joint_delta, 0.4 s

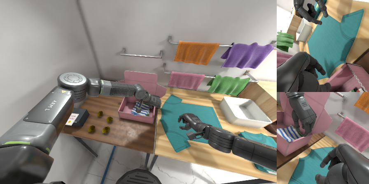R joints 55 70 -86 130 10 -43 82, 404 -197 902, 21 22 -95, 95 19 26, 8, tips 15 30 124, 15 64 125, 7 44 74, -10 40 66, -22 39 59. L joints 87 18 -112 80 100 -25 -45, 522 -41 881, 34 -2 -94, 6 100 0, 10, tips 15 -29 125, 15 -65 125, 6 -43 74, -10 -40 66, -22 -39 59. Torso joints 338. Base. Head 8 42. Camera 81 10 1435, 72 10 -68, 14 -99 0

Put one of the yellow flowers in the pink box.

R500499500500499499500501t500500500i500501500r500500500l500500501 L531580488573533480470530t500522500i500478500m500500500r500500500l500500500 B500500500
